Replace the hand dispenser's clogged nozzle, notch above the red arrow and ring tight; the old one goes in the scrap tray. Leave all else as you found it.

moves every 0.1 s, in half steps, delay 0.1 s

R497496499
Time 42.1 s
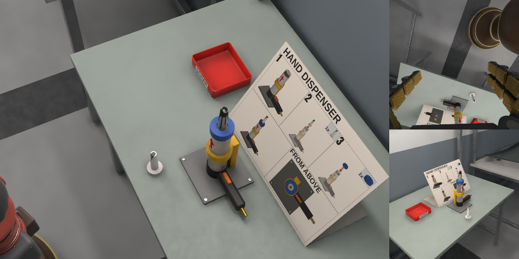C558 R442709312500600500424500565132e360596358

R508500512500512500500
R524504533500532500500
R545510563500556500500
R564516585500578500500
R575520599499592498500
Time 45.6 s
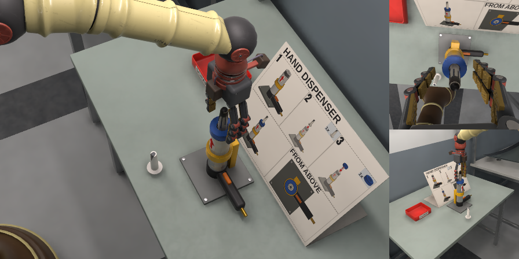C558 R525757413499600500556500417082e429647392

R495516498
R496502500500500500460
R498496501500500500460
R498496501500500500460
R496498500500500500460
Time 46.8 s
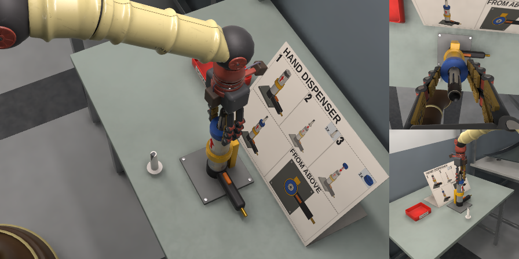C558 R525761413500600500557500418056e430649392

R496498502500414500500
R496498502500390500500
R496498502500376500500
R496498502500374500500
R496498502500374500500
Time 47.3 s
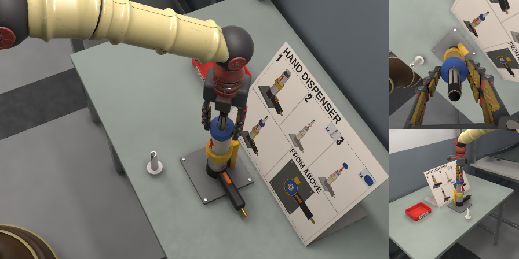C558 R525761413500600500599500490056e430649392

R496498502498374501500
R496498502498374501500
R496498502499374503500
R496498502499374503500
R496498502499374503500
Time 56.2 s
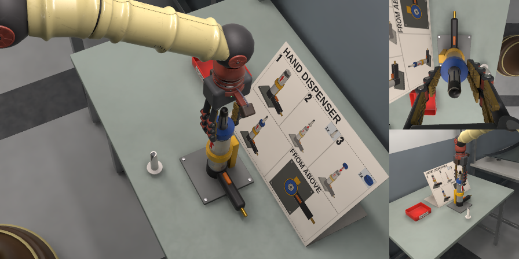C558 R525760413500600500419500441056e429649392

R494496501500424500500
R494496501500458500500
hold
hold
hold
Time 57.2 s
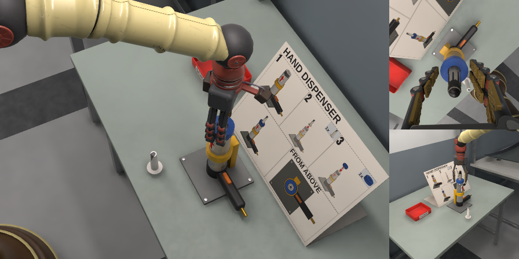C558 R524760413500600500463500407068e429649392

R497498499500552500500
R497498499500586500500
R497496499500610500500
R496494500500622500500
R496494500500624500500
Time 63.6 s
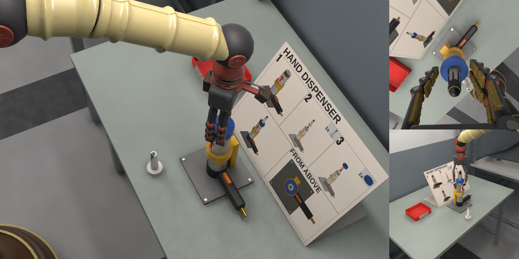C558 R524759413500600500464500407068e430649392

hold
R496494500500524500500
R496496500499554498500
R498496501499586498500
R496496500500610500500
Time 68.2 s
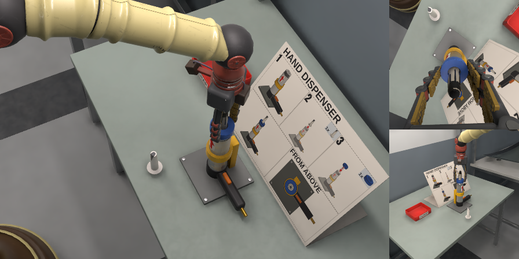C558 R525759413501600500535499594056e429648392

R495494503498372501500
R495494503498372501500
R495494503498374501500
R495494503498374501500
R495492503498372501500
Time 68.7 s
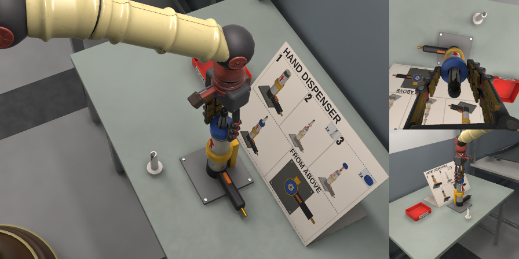C558 R525759413500600501432499573056e429649392

R495492503497372499500
R495492503499374498500
R495492503500374500500
R495492503500372500500
R495492503500372500500
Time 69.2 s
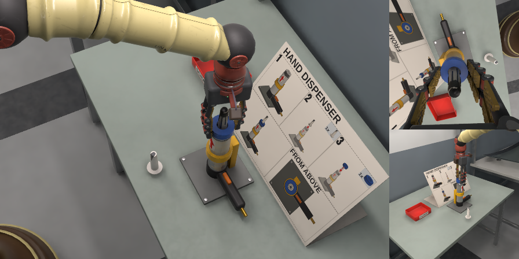C558 R525759413500600500404500471056e429649392

R494492501500378500500
R494496501500398500500
R496496500500426500500
R496496500500458500500
hold
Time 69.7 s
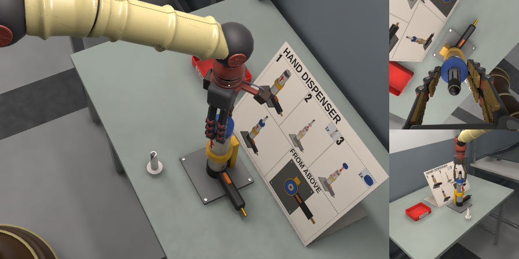C558 R524759413500600500461500408056e429648392

R496496500
hold
R496492500501502502500
R496470500501510502500
R496442500500522500500
R496414502499530498500
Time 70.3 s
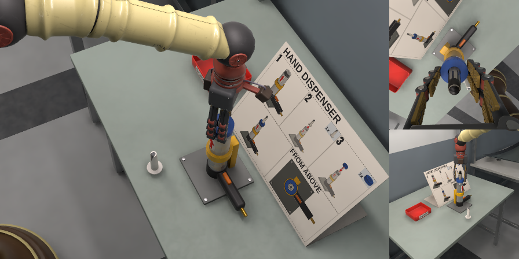C558 R524757413499600500461500408056e429648392

R495404503500536500500
R490416507500536500500
R482436517500534500500
R458480542500538500500
R437524563500544500500
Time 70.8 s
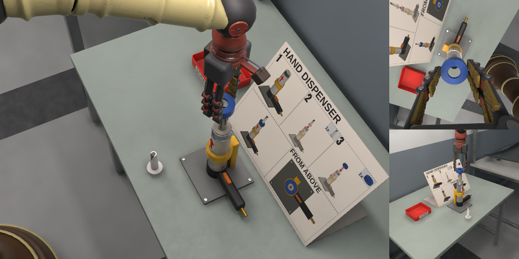C558 R522738415500600500436500423056e424639392

R424566573500550500500
R428584569500552500500
R438598560501554502500
R445606552503554501500
R451614545502556499500
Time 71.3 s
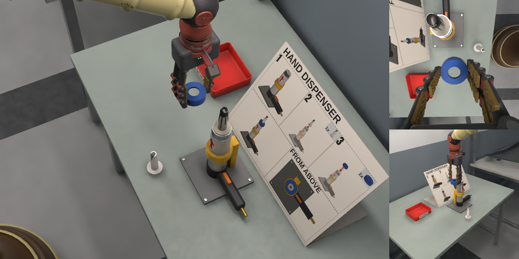C558 R507754432500600499409500458056e418637400

R454618539502556499500
R462620533502554499500
R469622528502554499500
R474628521500554500500
R483626515501554497500
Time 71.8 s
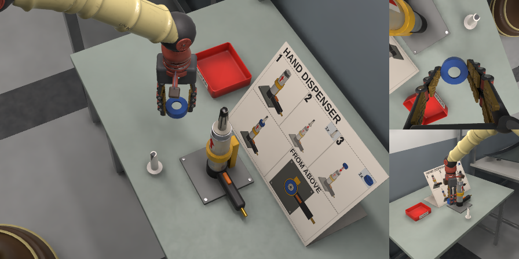C558 R497785441499600500400499506056e422650409

R488612508501548497500
R492592502501538497500
R497558499501522497500
R497532499502508499526
R500508500
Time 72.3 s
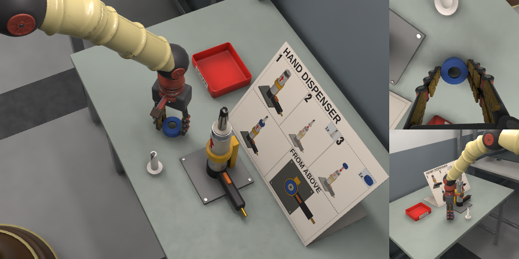C558 R494812444499600500409500542056e428668413

R497502499
hold
hold
Re508502507
hold
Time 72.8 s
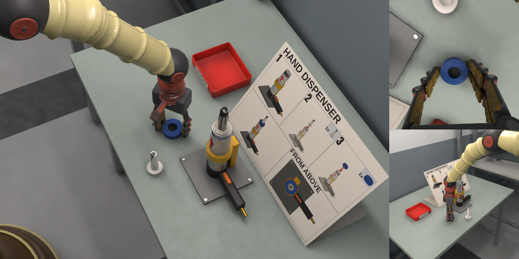C558 R495814444500600500409500542068e428669413

hold
hold
R497468499499502498500
R497438499499504498500
R500398500502514495500
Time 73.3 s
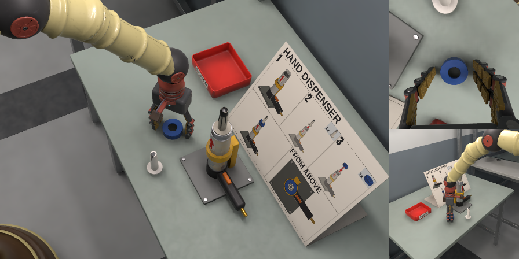C558 R495813444500600500409500542082e428668413

R499380498503524492500
R505364496504530489500
R506362493504532489464
R511360490505534491500
R514362487505534491500
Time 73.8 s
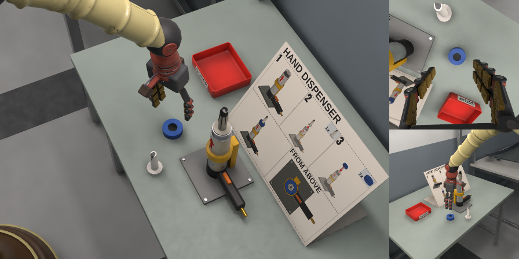C558 R495783443508600502420505560082e418645408

R519364480505532491500
R523366474507532490500
R530368466507532492500
R538374458507532492500
R550388446509532491500
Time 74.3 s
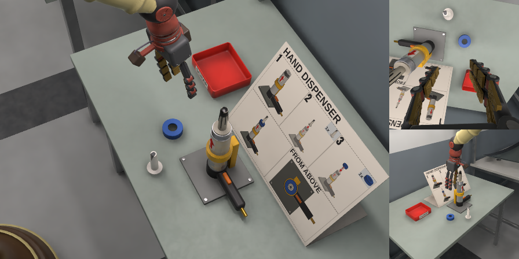C558 R501750437518598504441507580064e406626400

R563408433509532491500
R575450419509532491500
R579492414509530491500
R562544429509526491500
R541576452507522492500
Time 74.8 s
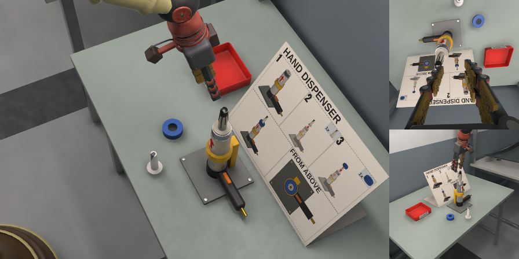C558 R518732419526596507466503594046e408623390

R514590478505514496500
R502580495502504495460
R494558501500500496460
R494536501499500498460
R496514500
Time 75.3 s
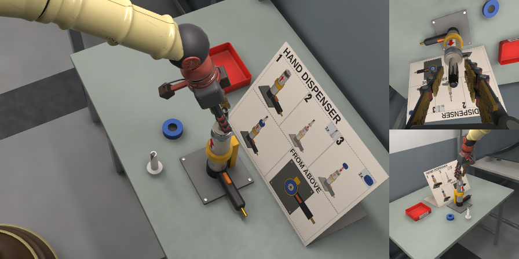C558 R524752413530595508476500597046e415631388

R496504500500500500460
hold
hold
hold
hold
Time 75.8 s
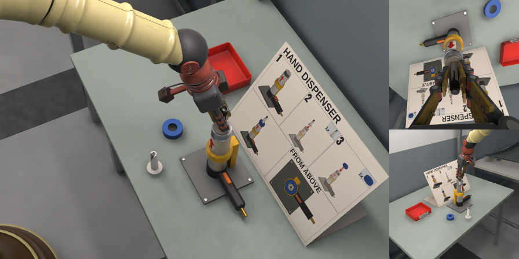C558 R524754413530595507477500597020e416632389

hold
hold
R496478502500498500500
R496462506
R498460529500496500500
R500476555500494500500
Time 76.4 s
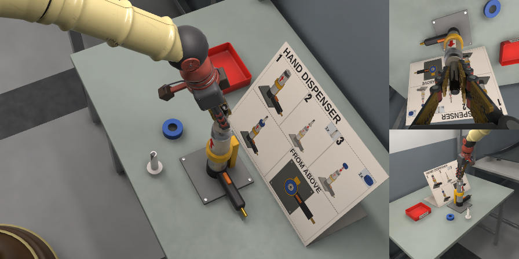C558 R524751413530595507476500597020e415631389

R505506586500490500500
R507530609500488500500
R507548618500488500500
R507552618502486499500
R505552615502486499500
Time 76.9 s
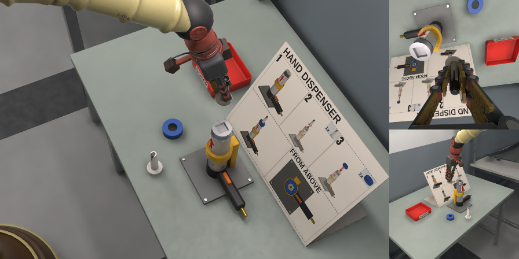C558 R526755436528595509468501595020e418638399

R504554613501486497500
R504558613501486497500
R504562613504486498500
R506562612504486498500
R505564610503486496500
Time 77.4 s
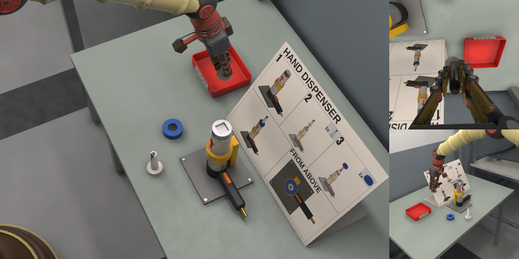C558 R528770465527596512457500590020e425657415

R506562608501486497500
R503558600501488497500
R503546578503490496500
R501530555503492496500
R498510525
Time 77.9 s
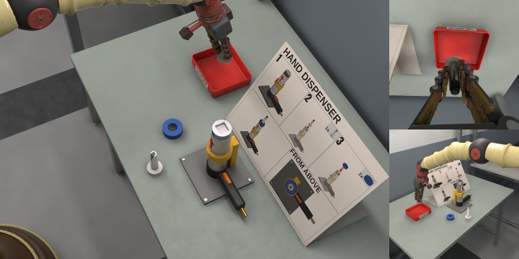C558 R530787492526596515447501585020e428682429

R497498508
hold
hold
R498516496
R499538498
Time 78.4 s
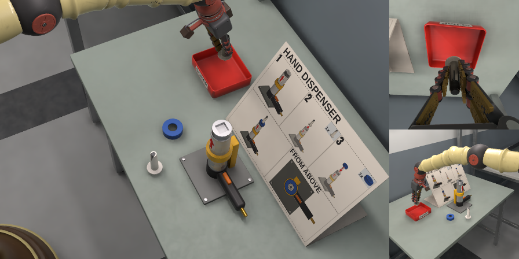C558 R530789495526595517446500584020e428686430

R498562496
R499568498
R496558497502502499500
R495540498
R495520498
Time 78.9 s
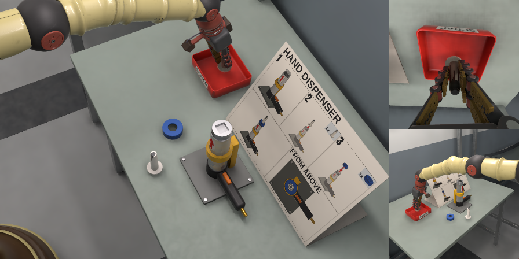C558 R531804495525595516446500584020e430700431

R494512496500500500526
R495504498
R495500498
hold
hold
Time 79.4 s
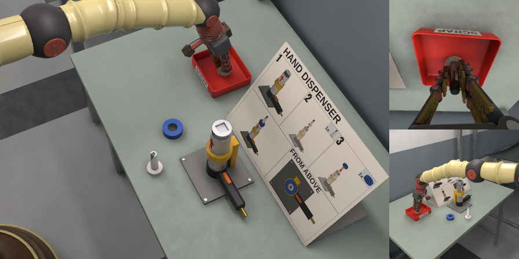C558 R532807495526595517446500584020e430704431

hold
R495494498
hold
hold
hold
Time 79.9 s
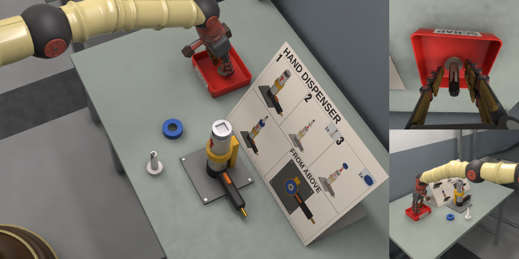C558 R531808495526595517446500584046e430704431

hold
R494470496
R494446496
R496420495500498500500
R488422488
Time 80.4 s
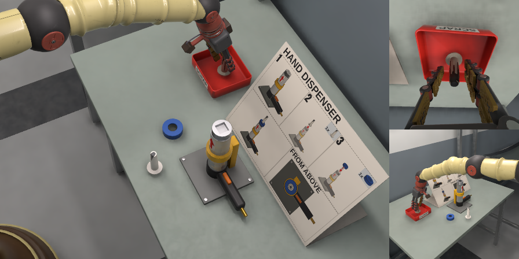C558 R531801495526595517446500584046e430699430

R474428464495496504500
R459442435492492506500
R444458409491490509500
R438468396491490509500
R432480388491490509500
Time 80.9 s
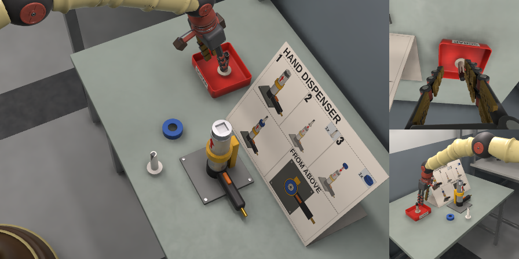C558 R523787481521597514441501581046e427674425

R433486390490490511500
R432490388490490511500
R433492390490490511500
R432496388490488511500
R432496388490488511500
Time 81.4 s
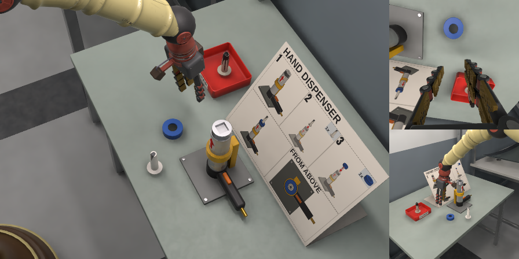C558 R506785453513599509434502575046e422653413

R432498388490490511500
R433500390490490511500
R434502392493490512500
R438502396492490511500
R449502416493492510500
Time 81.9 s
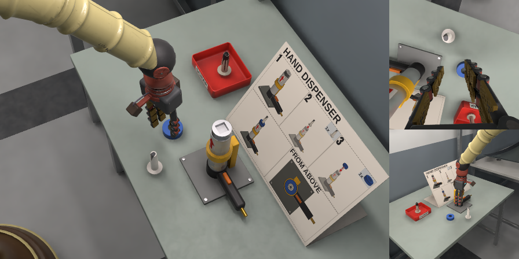C558 R490785425504600503427501569046e418642400

R464500442494494507500
R479500470
hold
hold
hold
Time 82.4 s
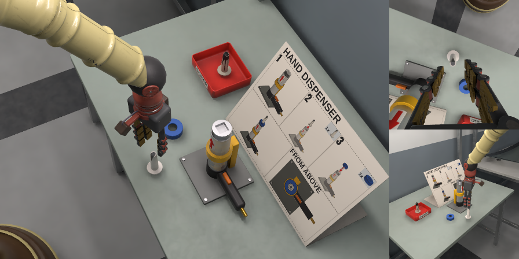C558 R483786415500600500425500566046e416639395

R497516495
R497540493
R497570493
R498584496
R494580496
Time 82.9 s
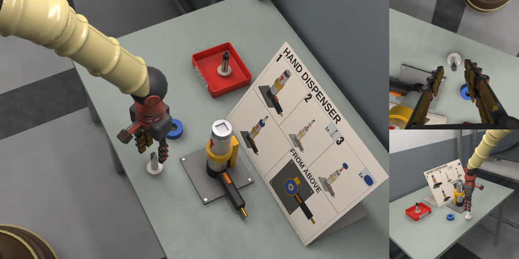C558 R484796414500600500425500566046e419644395

R495560498499500498460
R497536499499500498460
R496524500500500500460
R498510501
R497502499502500499460
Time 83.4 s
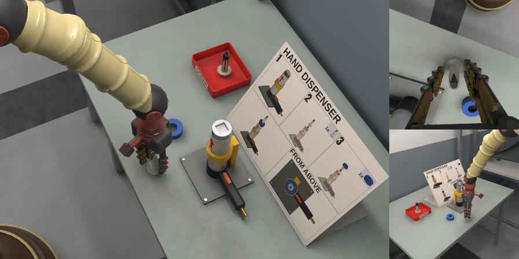C558 R483809413499600500425500566041e425655397

R497496499501500497462
R497496499
hold
hold
hold
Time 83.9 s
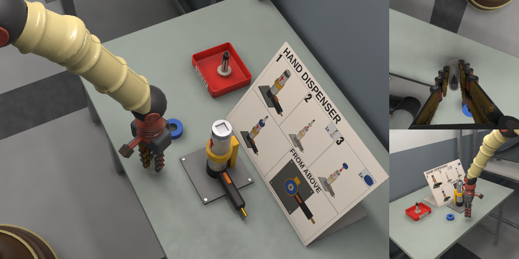C558 R483810413500600500425500566019e425655397

hold
R497470499
R498440501500504500500
R504402500500510500500
R506382499498514501500
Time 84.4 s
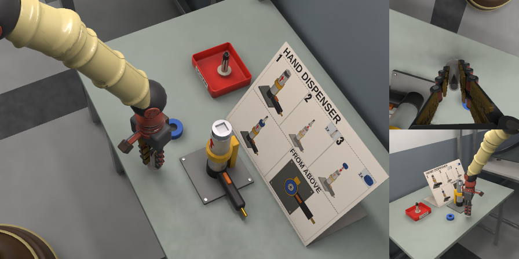C558 R484802413501600500426500567019e423651396

R518368500500516500500
R527368501499516503500
R539372499499516503500
R548374499499518503500
R562380500500518500500
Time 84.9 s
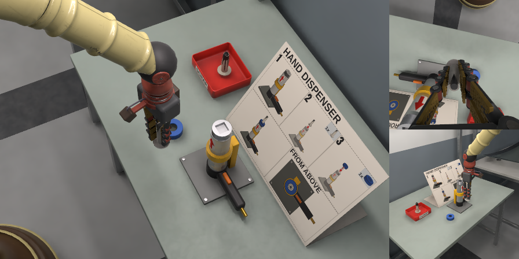C558 R490771413500600500436500577019e414634393

R572386499500518500500
R588402499500518500500
R598418498500518500500
R606450499499516498500
R601480499499514498500
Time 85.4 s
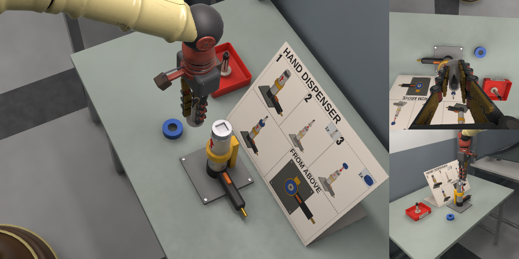C558 R511746413499600500449500586019e417633391

R568512499499510498500
R532528498501508497500
R506522499
hold
hold
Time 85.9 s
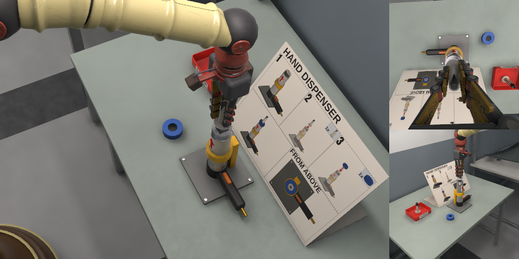C558 R525749413500600500456500590019e427645391

hold
hold
hold
R497498499
hold
